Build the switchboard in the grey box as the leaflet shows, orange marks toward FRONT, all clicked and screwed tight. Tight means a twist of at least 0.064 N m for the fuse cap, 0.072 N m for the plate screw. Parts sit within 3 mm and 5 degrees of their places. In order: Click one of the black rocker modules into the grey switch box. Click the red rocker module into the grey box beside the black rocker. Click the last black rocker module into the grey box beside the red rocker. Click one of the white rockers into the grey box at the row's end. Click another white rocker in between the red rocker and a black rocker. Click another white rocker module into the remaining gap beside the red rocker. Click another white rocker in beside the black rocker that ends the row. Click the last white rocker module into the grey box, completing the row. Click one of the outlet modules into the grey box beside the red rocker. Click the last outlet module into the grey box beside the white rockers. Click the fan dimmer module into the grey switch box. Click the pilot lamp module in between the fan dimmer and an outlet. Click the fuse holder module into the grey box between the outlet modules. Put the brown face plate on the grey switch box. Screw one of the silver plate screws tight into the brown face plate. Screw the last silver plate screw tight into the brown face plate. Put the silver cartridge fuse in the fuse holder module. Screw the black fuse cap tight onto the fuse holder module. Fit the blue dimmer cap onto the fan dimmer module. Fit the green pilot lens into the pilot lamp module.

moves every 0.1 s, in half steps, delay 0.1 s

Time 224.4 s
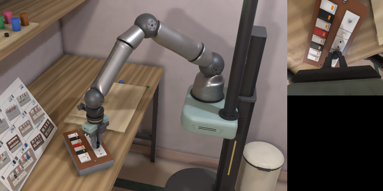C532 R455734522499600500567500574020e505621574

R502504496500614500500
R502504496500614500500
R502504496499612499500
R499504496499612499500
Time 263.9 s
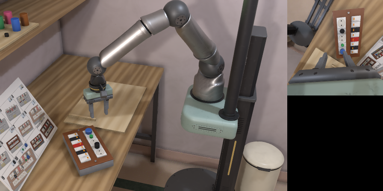C532 R457708542499600500411499455068e531602558

R508484503499500499527
hold
hold
hold
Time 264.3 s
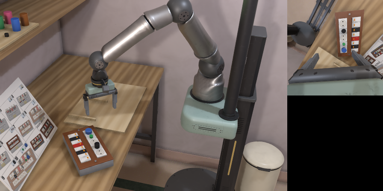C532 R459705543500600500411500455110e534599560

hold
hold
hold
hold
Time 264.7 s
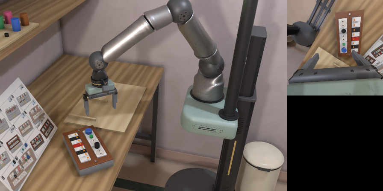C532 R459705543500600500411500455110e534599560

hold
hold
hold
hold
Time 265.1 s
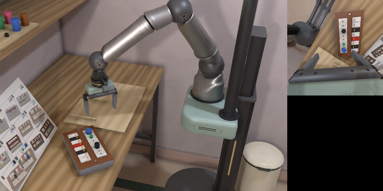C532 R459705543500600500411500455110e534599560

done
